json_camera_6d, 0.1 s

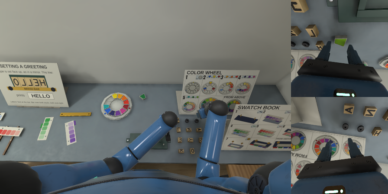R 338 97 822, 12 21 97, -95 30 5, 53. L 126 153 858, 8 23 97, -98 -19 12, 53. Base. Head 0 57. Camera 848, 0 -54 -84
{"right": {"position": [0.338, 0.097, 0.822], "rotation": [0.284, 0.930, -0.234, -0.952, 0.303, 0.048], "gripper": 0.053}, "left": {"position": [0.126, 0.153, 0.858], "rotation": [-0.207, 0.956, -0.208, -0.975, -0.186, 0.119], "gripper": 0.053}, "base": [0.000, 0.000, 0.000], "head": [0.000, 0.995]}

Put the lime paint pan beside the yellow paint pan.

{"right": {"position": [0.337, 0.097, 0.822], "rotation": [0.284, 0.930, -0.234, -0.952, 0.303, 0.048], "gripper": 0.053}, "left": {"position": [0.126, 0.160, 0.870], "rotation": [-0.208, 0.956, -0.207, -0.975, -0.186, 0.120], "gripper": 0.026}, "base": [0.000, 0.000, 0.000], "head": [0.001, 0.996]}
